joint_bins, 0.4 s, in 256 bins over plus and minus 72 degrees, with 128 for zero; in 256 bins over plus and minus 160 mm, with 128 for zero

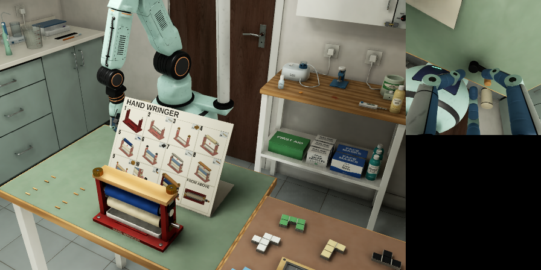R joints 15 14 143 -3 31 80, 212 -74 72, -25 1 -97, -3 -100 0, 35, tips 0 -26 146, 22 13 146, -22 13 146. Torso joints 301. Base. Camera 1246 833 816, -76 -41 -50, -48 88 1

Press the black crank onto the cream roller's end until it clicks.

128 132 130 126 121 130 63 128 128 128 128 128 128 128 128 128 128 128 128 128
